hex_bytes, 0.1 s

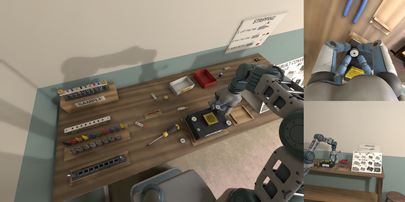R 368 591 331, 0 100 0, 6 0 -100, 36, tips 0 -28 157, 27 0 157, 0 27 157, -27 0 157. Base. Head 70 58. Camera 696, 0 85 53, 100 0 0

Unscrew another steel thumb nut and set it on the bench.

8008008008017FF848CEA8008338007CC8008008007C48008338007FF800800800800800
